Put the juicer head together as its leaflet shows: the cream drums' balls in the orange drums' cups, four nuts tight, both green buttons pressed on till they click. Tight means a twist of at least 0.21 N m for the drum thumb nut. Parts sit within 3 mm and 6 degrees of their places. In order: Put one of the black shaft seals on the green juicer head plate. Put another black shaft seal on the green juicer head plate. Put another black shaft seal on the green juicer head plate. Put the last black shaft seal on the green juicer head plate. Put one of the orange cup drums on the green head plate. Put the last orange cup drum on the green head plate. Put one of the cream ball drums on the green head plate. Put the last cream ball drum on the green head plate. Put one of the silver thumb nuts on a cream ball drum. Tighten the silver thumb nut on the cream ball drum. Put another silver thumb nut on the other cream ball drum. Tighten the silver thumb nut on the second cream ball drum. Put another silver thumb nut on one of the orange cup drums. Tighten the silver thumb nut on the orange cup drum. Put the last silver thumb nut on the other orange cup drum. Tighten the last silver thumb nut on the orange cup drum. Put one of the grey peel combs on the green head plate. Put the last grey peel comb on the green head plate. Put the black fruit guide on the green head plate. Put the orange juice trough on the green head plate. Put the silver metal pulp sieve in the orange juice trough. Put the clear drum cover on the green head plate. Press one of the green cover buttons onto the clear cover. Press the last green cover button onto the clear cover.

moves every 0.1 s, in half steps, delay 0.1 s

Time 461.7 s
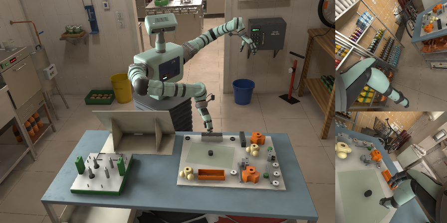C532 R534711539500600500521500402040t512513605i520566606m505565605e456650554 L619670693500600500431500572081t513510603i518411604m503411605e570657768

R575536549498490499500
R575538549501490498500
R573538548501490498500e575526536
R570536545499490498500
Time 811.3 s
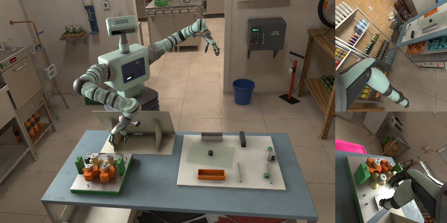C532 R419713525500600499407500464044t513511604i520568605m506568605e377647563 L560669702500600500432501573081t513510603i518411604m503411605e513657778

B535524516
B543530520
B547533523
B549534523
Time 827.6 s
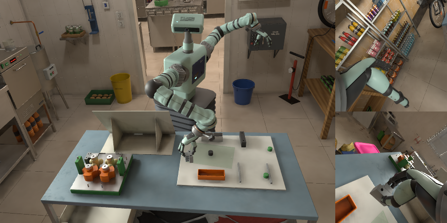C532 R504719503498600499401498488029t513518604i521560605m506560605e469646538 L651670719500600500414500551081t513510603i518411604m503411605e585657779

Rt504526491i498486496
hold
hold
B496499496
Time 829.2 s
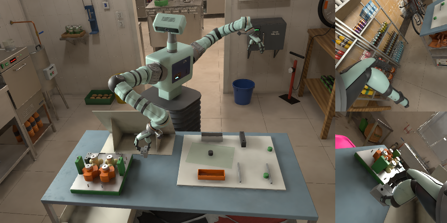C532 R443719519496600499400496508029t514518604i520560605m506560605e412646561 L631672701499600500426499567081t513510603i518411604m503411605e574657774

B479485478
hold
hold
hold
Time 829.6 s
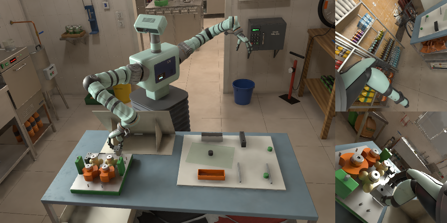C532 R413719525499600499401500515029t513518604i520560605m506560605e394646567 L612667694502600499431502572081t513510603i518411604m503411605e569657768

hold
hold
hold
hold
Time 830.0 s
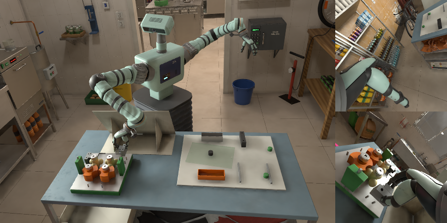C532 R420719524497600499401497515029t513518604i520560605m506560605e394646567 L619670693500600500431500572081t513510603i518411604m503411605e570657769

hold
hold
hold
R505514502
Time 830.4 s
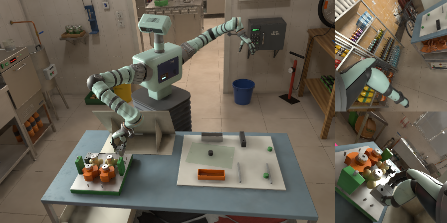C532 R418719524498600499401498515029t513518604i520560605m506560605e394646567 L617670693500600500431500572081t513510603i518411604m503411605e569657768

R505532502
R503534501
R502526499
R503516501
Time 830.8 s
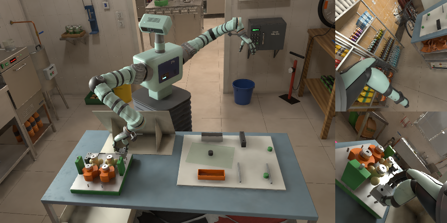C532 R420725524498600499401498515029t513518604i520560605m506560605e396648565 L618669693500600500431500572081t513510603i518411604m503411605e569657769

R501506502
hold
hold
hold
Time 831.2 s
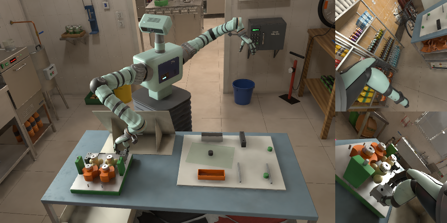C532 R420728524498600499401498515029t513518604i520560605m506560605e397649564 L618670693500600500431500572081t513510603i518411604m503411605e569657768

R498498501
hold
hold
hold
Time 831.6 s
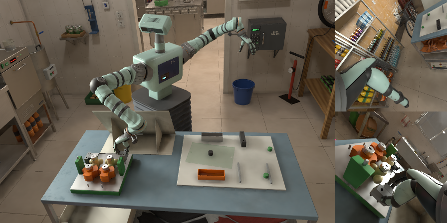C532 R420728524498600499401498515029t513518604i520560605m506560605e397649564 L618670693500600500431500572081t513510603i518411604m503411605e569657768

hold
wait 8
R495500503500498500500
R493504504500496500500
R495504503
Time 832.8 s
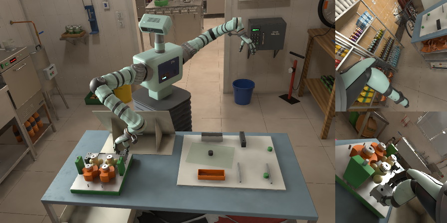C532 R420728524498600499401498514029t513518604i520560605m506560605e397649564 L618670693500600500431500572081t513510603i518411604m503411605e569657768

R496502502
R498504501
R499506503
R499506503
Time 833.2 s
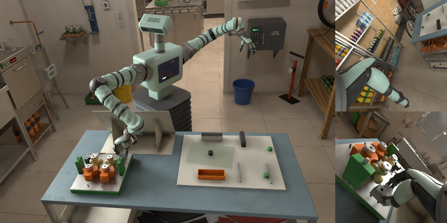C532 R419729524498600499401498513029t513518604i520560605m506560605e397650564 L618670693500600500431500572081t513510603i518411604m503411605e569657768

R498506501
R498506501
R499506503
R499506503
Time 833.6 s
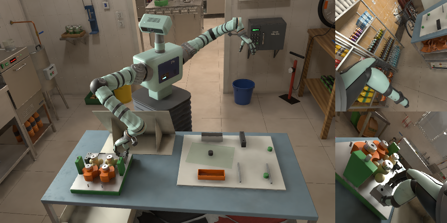C532 R419732524498600499401498513029t513518604i520560605m506560605e397651564 L618670693500600500431500572081t513510603i518411604m503411605e569657768

R498508501
R498508501
R498506501
R498504501
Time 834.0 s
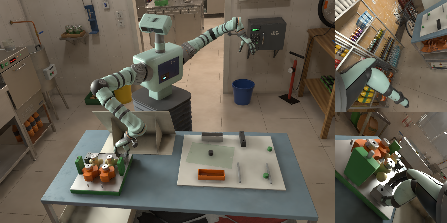C532 R419734524498600499401498513029t513518604i520560605m506560605e398651563 L618670693500600500431500572081t513510603i518411604m503411605e569657768

hold
R499498503
hold
hold
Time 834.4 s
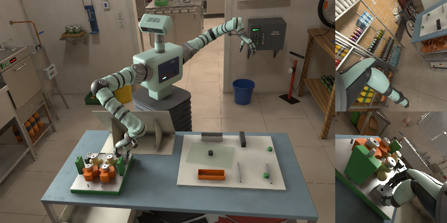C532 R419735524498600499401498513029t513518604i520560605m506560605e398652563 L618670693500600500431500572081t513510603i518411604m503411605e569657768

Rt500515496i499492498m499493498
Rt500501500i500499500m500499500
Rt500499500i500501500m500501500
Rt500499500i500502500m500502500
Rt500499500i500502500m500502500
Rt500498500i500503500m500502500
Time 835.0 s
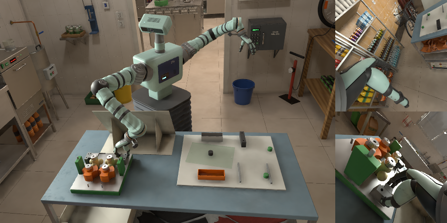C532 R419735524498600499401498513034t513515605i520562605m506562605e398652563 L618670693500600500431500572081t513510603i518411604m503411605e569657768

Rt500493500i500507500m500507500
Rt500495500i500506500m500506500
hold
Ri500501500
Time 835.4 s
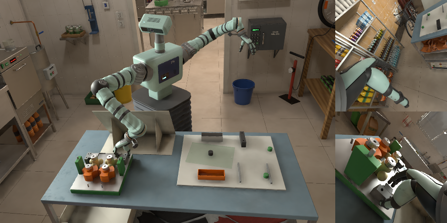C532 R419735524498600499401498513044t513511605i520567605m506567606e398652563 L618670693500600500431500572081t513510603i518411604m503411605e569657768

R498486501499498498500
R500462500
R503446501500492500500
R509444500503482501500t500501500
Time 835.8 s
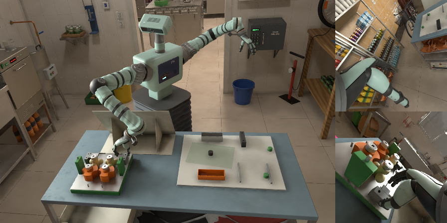C532 R419730524498600499401498511046t513510605i520568605m506568606e397650564 L618670693500600500431500572081t513510603i518411604m503411605e569657768

R517446498503476501500
R530446496503470501500
R541448493503466501500i500499500m500499500
R555458490502466504500t500507499i499497499m500496499
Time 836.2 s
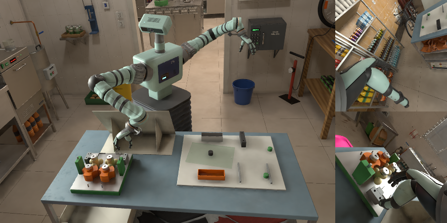C532 R424719523498600500400498494045t513511605i520568605m506568606e395646566 L618670693500600500431500572081t513510603i518411604m503411605e569657768

R568470488502464504500t500502500i500498500m500498500
R573484486503462501500t500501500i500498500m500498500
R573496486503462501500t500509499i500495500m500495499
R574502487501464502500t500501500i500499500m500498500
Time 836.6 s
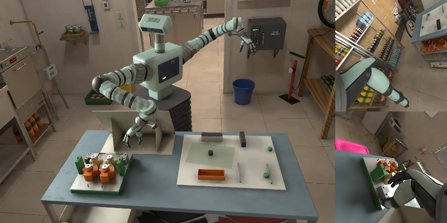C532 R440713520495600501407496463040t513513604i520566605m506566605e401646563 L618670693500600500431500572081t513510603i518411604m503411605e569657768

R574504487501464502500t500504500i500498500m500498500
R574504487501462502500t501512498i499493499m499493499
R572504488501462502500t500499500i500499500m500499500
R572504486500464500500
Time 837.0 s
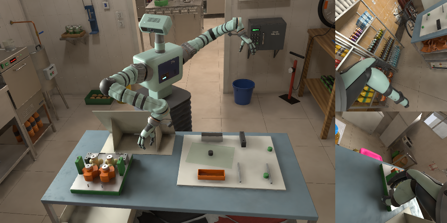C532 R457714517493600501421495439025t513523604i520560605m505560605e411648557 L618670693500600500431500572081t513510603i518411604m503411605e569657768

R573504486500464500500
R574504487501462502500
R574504487501462502500
R572504488500464500500
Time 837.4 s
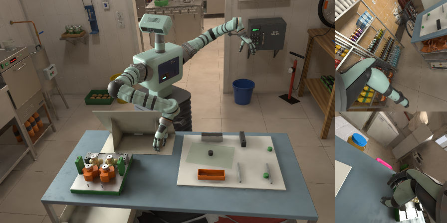C532 R473716514490600500442494419033t513517604i520562605m506562605e421650554 L618670693500600500431500572081t513510603i518411604m503411605e569657769

R572506488500464500500
R572506488498462501500
R573504490498462501500
R573504495498462501500
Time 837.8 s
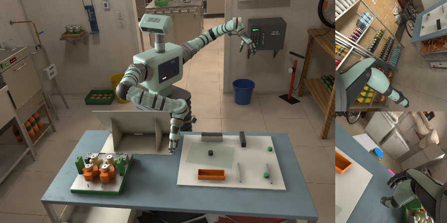C532 R490718511489599497467494406033t513516604i520563605m506562605e431653552 L618670693500600500431500572081t513510603i518411604m503411605e569657769

R572506502498462501500
R573506508498464501500
R573506512500464500500
R572506518500462500500
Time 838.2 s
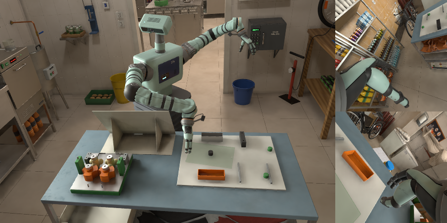C532 R507719512488599494494493400033t513516604i520563605m506562605e441656552 L618670693500600500431500572081t513510603i518411604m503411605e569657769

R568506524498462501500
R567504531498462501500
R564504535498462501500
R564504537498464501500
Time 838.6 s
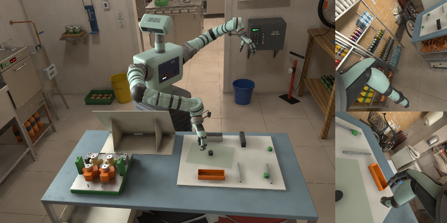C532 R521721517489599490520492402033t513516604i520563605m506562605e449658552 L618670693500600500431500572081t513510603i518411604m503411605e569657769

R563504540498464501500
R561506541498462501500
R561506541498462501500
R561504541497462499500
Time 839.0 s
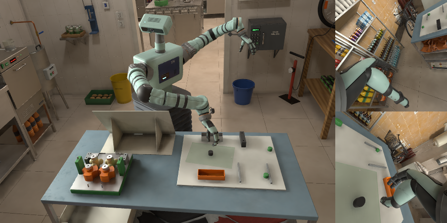C532 R537722526491598485550491414033t513516604i520563605m506562605e456660554 L618670694500600500431500572081t513510603i518411604m503411605e569657769

R563502540497464499500
R561504541497464499500
R561504541499462498500
R561504541499462498500
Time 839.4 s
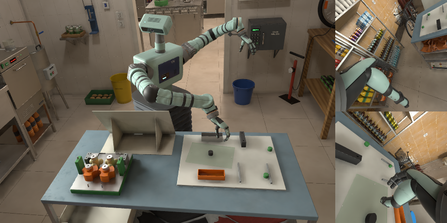C532 R550724534494598481569490429033t513516604i520563605m506562605e464662556 L618670694500600500431500572081t513510603i518411604m503411605e569657769

R560504539497462499500
R560504539497464499500
R560506539497464499500
R557506538497464499500
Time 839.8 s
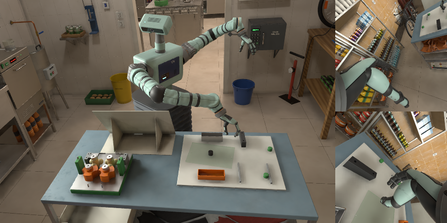C532 R566725545500598479588490454033t513516604i520563605m506562605e472665560 L618670694500600500431500572081t513510603i518411604m503411605e569657769

R554506536497466499500e539508525
R547506532498470496500
R538504526498476496500
R530506521499480498500
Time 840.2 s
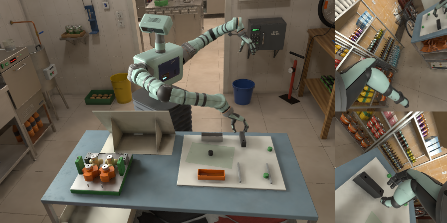C532 R577727552505597478596489475033t513516604i520563605m506562605e480668565 L618670694500600500431500572081t513510603i518411604m503411605e569657769

R524508517499484498500
R515510513499488498500
R505508506
R499506503500498500500
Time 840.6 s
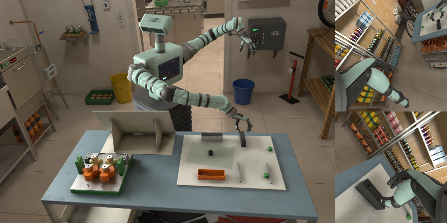C532 R583730555509597478599488488033t513516604i520563605m506562605e485671569 L618670694500600500431500572081t513510603i518411604m503411605e569657769

R497504499
hold
R496498502
hold
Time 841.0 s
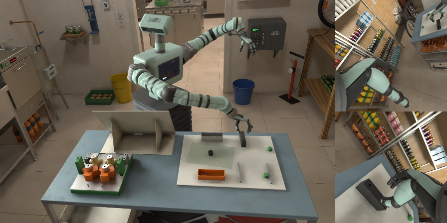C532 R584731555509597478599489489033t513516604i520563605m506562605e486672569 L618670693500600500431500572081t513510603i518411604m503411605e569657769

hold
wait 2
R495496498
hold
hold
